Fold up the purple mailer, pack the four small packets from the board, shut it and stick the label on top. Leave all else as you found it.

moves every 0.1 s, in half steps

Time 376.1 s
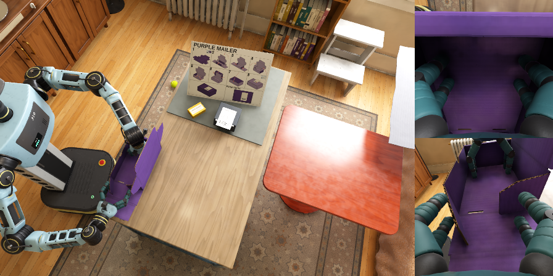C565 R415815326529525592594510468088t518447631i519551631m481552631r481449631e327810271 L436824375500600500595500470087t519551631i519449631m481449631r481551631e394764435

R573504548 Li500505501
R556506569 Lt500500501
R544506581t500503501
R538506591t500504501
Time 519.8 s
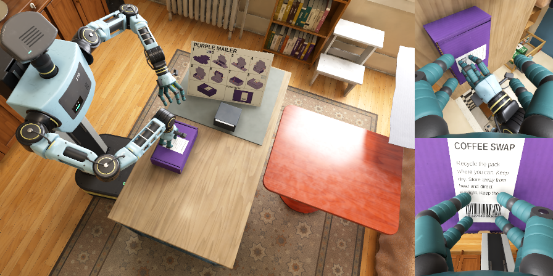C565 R471806387501600500465500406031t518477631i519524631m481524631r481476631e424748326 L476776424537569438573437473074t519545631i519455631m481455631r481545631e420745521

R501470496t500492500i500507501m500506500r500494500
R497438480t500479499i500519500m500518500r500482500
R489414459t500479500i500521500m500521500r500479500
R474414429
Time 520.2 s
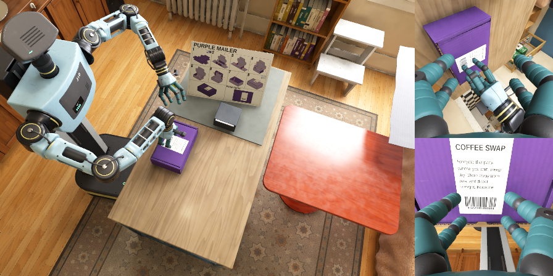C565 R470798385501600500465500406061t518460631i519537631m481536632r481464631e423745323 L476776425537569438573437473074t519545631i519455631m481455631r481545631e419745521

R462424401
R455434382t500499500
R452438374
R450440373
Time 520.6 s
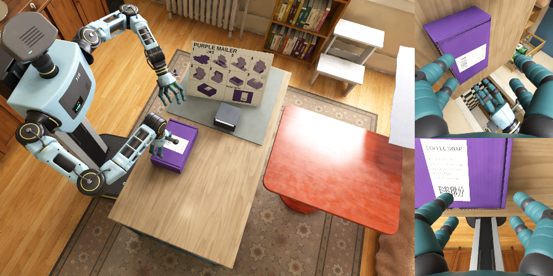C565 R463786368501600501465501406075t518454631i519545631m481545631r481455631e416740308 L476776424537569438573437473074t519545631i519455631m481455631r481545631e419745521

R452444380
R465460412
hold
hold
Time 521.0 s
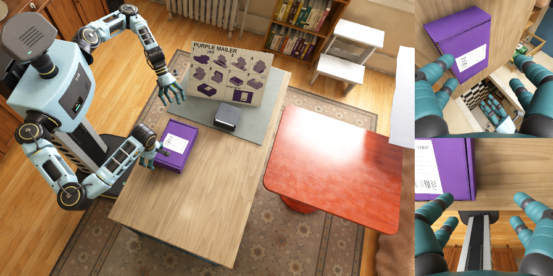C565 R457779354501600500465501406075t518454631i519545631m481545631r481455631e406737297 L476776424537569438573437473074t519545631i519455631m481455631r481545631e419745522

hold
hold
hold
hold
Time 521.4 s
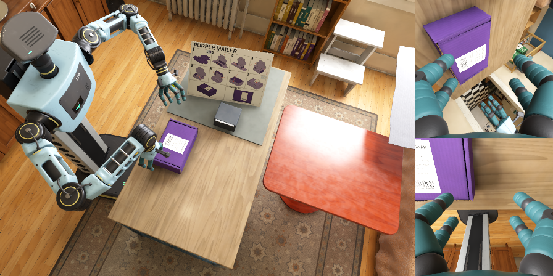C565 R456778352500600500465500406075t518454631i519545631m481545631r481455631e406736297 L476776424537569438573437473074t519545631i519455631m481455631r481545631e419745522

hold
hold
hold
hold
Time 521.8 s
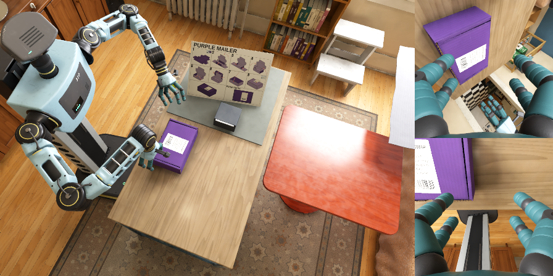C565 R456778352500600500465500406075t518454631i519545631m481545631r481455631e406736297 L476776424537569438573437473074t519545631i519455631m481455631r481545631e419745522

hold
hold
hold
hold
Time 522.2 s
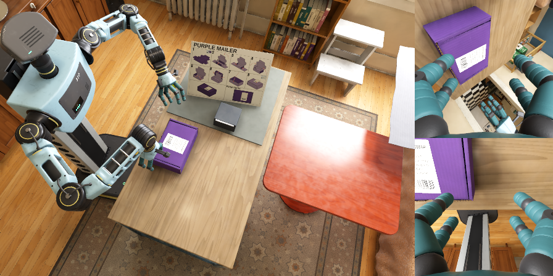C565 R456778352500600500465500406075t518454631i519545631m481545631r481455631e406736297 L476776424537569438573437473074t519545631i519455631m481455631r481545631e419745522

done
